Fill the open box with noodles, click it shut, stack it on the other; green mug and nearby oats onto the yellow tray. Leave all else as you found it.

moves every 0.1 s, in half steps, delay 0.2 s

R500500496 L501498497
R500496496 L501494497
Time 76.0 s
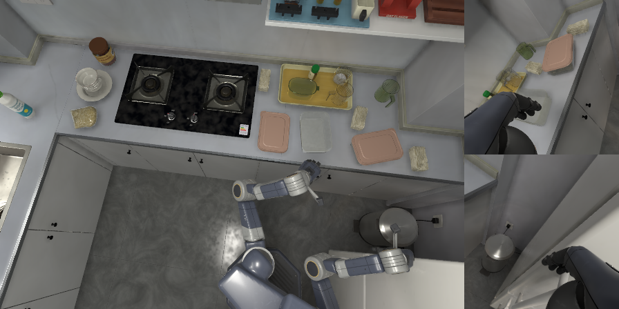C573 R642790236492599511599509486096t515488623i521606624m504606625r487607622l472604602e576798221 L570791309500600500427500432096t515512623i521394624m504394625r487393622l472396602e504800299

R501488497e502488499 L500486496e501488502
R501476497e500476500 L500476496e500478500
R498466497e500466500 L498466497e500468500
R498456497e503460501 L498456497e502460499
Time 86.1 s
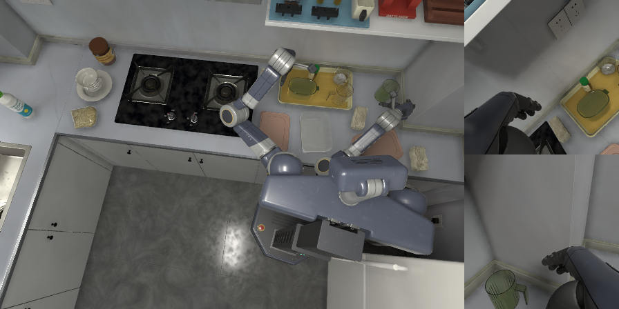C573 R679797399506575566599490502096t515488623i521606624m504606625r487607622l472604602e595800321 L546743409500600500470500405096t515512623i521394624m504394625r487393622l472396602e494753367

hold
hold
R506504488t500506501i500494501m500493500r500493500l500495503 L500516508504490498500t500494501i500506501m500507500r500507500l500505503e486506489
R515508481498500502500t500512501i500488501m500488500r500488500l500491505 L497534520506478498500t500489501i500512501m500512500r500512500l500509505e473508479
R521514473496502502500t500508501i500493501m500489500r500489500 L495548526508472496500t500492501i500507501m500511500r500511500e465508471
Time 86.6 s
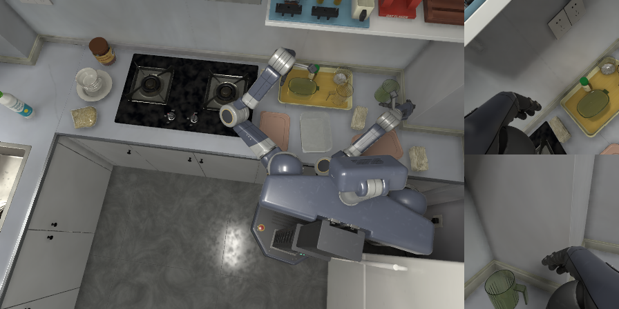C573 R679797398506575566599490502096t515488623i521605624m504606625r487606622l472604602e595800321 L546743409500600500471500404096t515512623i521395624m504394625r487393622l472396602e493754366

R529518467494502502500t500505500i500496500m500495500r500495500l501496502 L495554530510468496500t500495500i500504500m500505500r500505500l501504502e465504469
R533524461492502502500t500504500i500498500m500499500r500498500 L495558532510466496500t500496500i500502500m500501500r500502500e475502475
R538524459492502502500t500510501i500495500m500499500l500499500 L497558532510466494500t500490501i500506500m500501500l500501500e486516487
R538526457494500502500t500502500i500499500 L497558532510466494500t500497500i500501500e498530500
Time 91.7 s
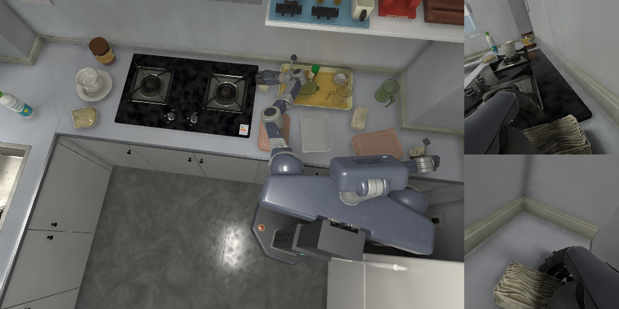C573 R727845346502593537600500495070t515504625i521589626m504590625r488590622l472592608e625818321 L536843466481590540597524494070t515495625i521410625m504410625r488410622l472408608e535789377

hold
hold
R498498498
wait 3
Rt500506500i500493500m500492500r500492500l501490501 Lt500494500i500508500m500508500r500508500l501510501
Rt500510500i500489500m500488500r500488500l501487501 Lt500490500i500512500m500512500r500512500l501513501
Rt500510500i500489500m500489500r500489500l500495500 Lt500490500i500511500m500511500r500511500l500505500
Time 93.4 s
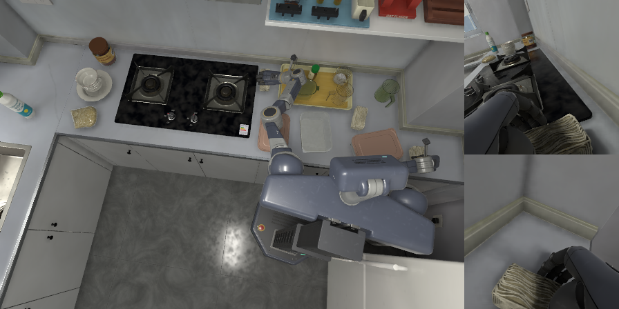C573 R727842346502593537600500495049t516514624i521578625m504578625r487577622l473576609e625818321 L536842466480590540597524494047t516486624i521427625m504420626r487421622l473418609e535789377

R500430496500490500500i500493499 L500458492500504500500i500504500
R500424498500486500500t500511499l500501500 L501460486500512500500i500503500
R496422500500480500500t500510499i500495499l500501500 L501466480500518500500t499491499i500501500m500505499
R484432503500476500500t500509499r500499500e531472533 L501474474500522500500t499494499i500499500r500500501l500499500
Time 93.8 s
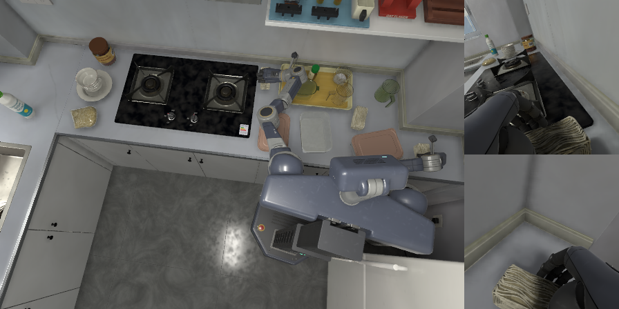C573 R727827346499593537600500504046t515515624i521576625m504576625r487575621l473575609e630814327 L537834464483590541596524488044t516485625i521429625m504423626r487422621l473418609e528788376

R470452509502476500500t500507500i500497500m500498500 L501478472500524500500t499496499m500504499
R449470516502476502500t500505500 L499480472500524500500t499498500i500498500e445504480
R427484523500474502500t500504500m500499500 L501480472500526500500t499498500m500503499l500499500e447500478
R411494529500472500500t500503500i500498500r500500501 L501480472500526500500t499498500i500498500r500501500
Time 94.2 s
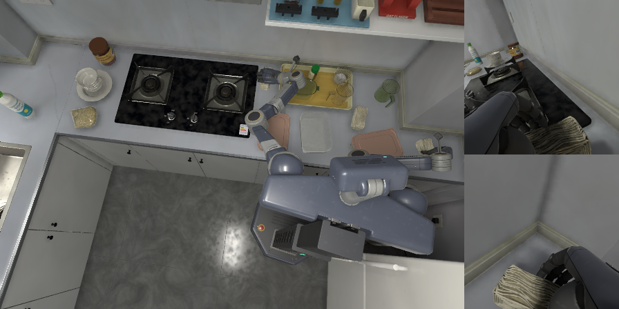C573 R720818348493593537598500520046t515515625i521576626m504576625r487575621l473575609e633810331 L537829460489590543593524473045t515485624i521428625m504423626r487422622l472417609e515790372

R405496533500470500500t500502500i500499500l500501500 L501482472500526500500t500497500i500499500
R403496532500470500500t500501500e443514468 L501480472500526500500t500494499i500501500m500504499
R403496532500470500500m500500499r500499499e445512466 L503480472500526500500t500493499i500502500r500501499
R403498532500470502500t500501500l500501500e449512464 L503480472500524500500t500492499i500502500r500502499
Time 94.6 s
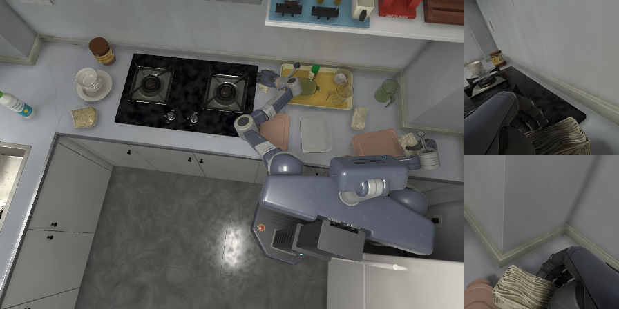C573 R699817355485593534591500541047t515514625i521576626m504576625r487575622l473576609e621813324 L538825454498590544586524455047t515486624i521426625m504423625r487423622l472416609e504791366

R403496532502470502500t500503500e453508462 L503480472500524500500i500502500m501505499r500501500
R403496532500470502500t500507499i500497499m500499500 L503480472500526500500t500494500i500501500
R403496532500468502500t501509499i500496499m500498500l500501500 L501480472500526500500t500495500m500504499
R405496533500468500500t501510499m500497500 L501480472500526500500t500496500i500499500l500499500e463492469
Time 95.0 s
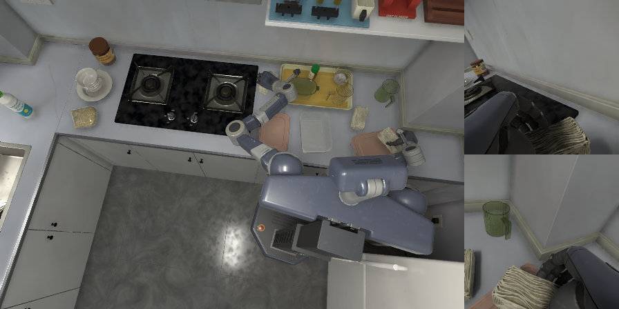C573 R674816364477593529578500563047t515514625i521576625m504576625r487575621l473577609e610816315 L538821447508590544574524437045t515485624i521429625m504423625r487423622l472416609e495791359

R405496533500470500500i500494500m500496500 L503480472500526500500t500497500e463488471
R403496532502470502500l500501500 L503480472500526500500t500498500i500498500m501503500e467490469
R403496532502470502500t500507499i500495499 L503480474500526500500e469492467
R403496534500470500500t500506499i500497499m500498499l500501500 L503480474500526498500t500496500e469490467
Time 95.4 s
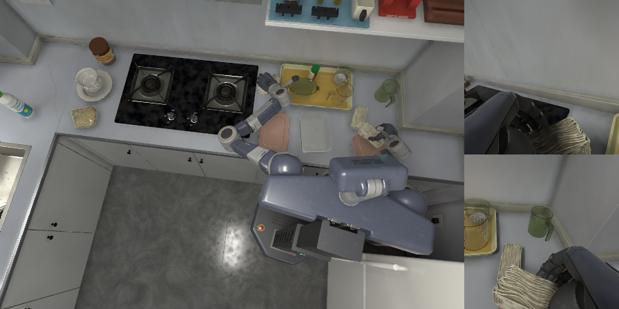C573 R652816371470593523561500579045t516515624i521575626m504575625r487575621l473578609e603817307 L539817442516590541560524424046t516486625i521427625m504423625r487423622l472415609e487789352

R405496535500470500500t500504500l500501500 L503480472500524498500t500495499i500501500m500504499r500501500e471488469
R405496533500470502500t500503500i500498500m500499500 L503478472500524500500t500494499
R403496532500470502500l500501500e478488491 L503478474500526500500
R403496532502470500500t500505500l500501500e478486493 L503480474500526500500
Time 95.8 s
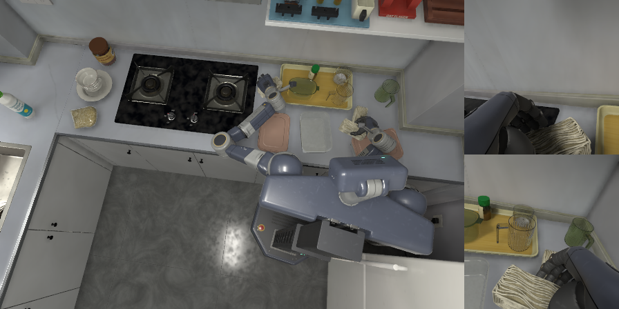C573 R633815378466593516544500590046t515514625i521575625m504575625r487575621l473579610e599816303 L540814437523590538547524415046t516486624i521427625m504423626r487423622l472415609e480786345

R403494532502470500500t500504500l500501500e482486499 L503480472500526500500
R407494533500470500500l500502500e484484505 L503480472500526500500t499496500
R415496531500472500500e484484507 L505480474500526500500m500503499
R429504523502476502500e490490506 L503480474500524500500i500499500
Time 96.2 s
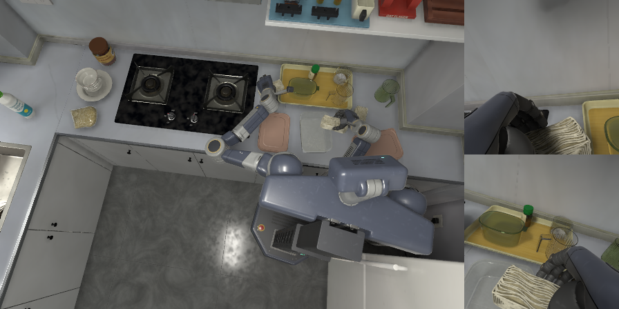C573 R611815386464593508522500598047t515514625i521576625m504575625r487575621l473580610e594813302 L540810431530590532529524407045t516486624i521428625m504423625r487424622l472415609e474782337

R449516516502480502500t500505499l500501500e498498500 L503480474500524500500
R470526509500482502500 L505482478500520500500
R488532502500486500500m500498499l500502500 L505488484500514500500t500495500i500501500
R498528500502490500500 L502494490500508500500t500494500
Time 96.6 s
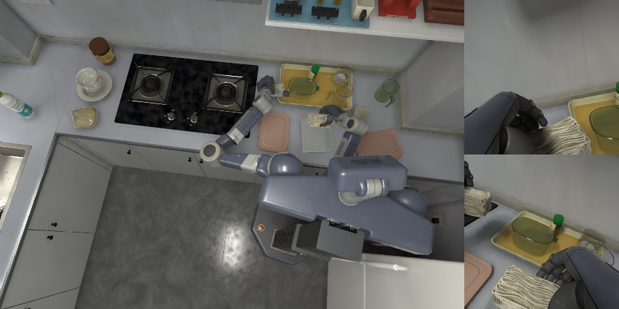C573 R598818390463593502505500600047t515514624i521576625m504575625r487575621l473582610e594812303 L541806426535590526512524404046t516486625i521427625m504423625r487424622l472415609e471776332

Rt500506500 L500496494m500504499
Ri499497500l500501500
Rt500507500 Lt499496499
Rl500501500 Lt499497499i500499500m501503499
